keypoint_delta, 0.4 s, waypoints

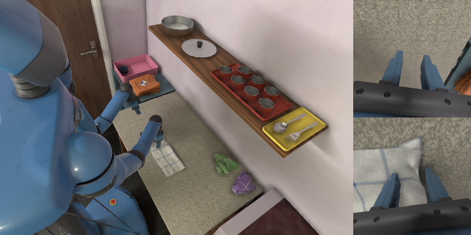R -54 1133 768, 0 100 -2, -54 2 84, 47. L -192 1024 956, 21 97 14, -39 -5 92, 35. Base. Camera 1147, 5 75 66, 100 -7 0

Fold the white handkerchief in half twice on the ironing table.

R502500496496501509508501491 L500500500 B500500500
